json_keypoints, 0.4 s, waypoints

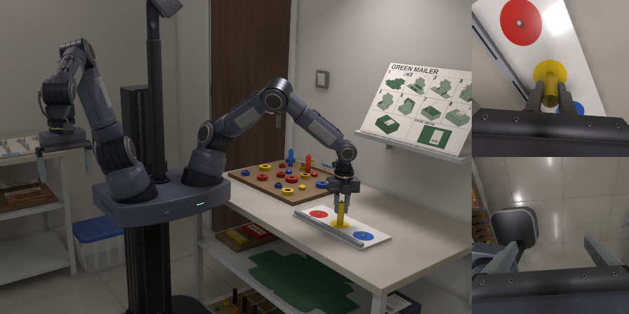R 282 -429 326, 0 0 -100, 0 -100 0, 110. L 483 471 71, 0 1 -100, 55 84 0, 23. Base. Camera 1526 -768 754, -77 56 -30, 59 81 1
{"right": {"points": [282.1, -428.9, 446.1, 281.8, -363.7, 326.2, 281.8, -493.7, 326.0]}, "left": {"points": [483.2, 469.8, 191.4, 494.4, 488.8, 71.5, 470.9, 452.9, 71.3]}, "base": [0.0, 0.0, 0.000]}

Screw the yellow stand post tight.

{"right": {"points": [282.0, -429.0, 446.2, 281.9, -363.8, 326.3, 281.9, -493.8, 326.2]}, "left": {"points": [482.1, 470.0, 191.4, 500.2, 472.2, 71.4, 463.3, 468.2, 71.4]}, "base": [-0.1, 0.0, 0.000]}
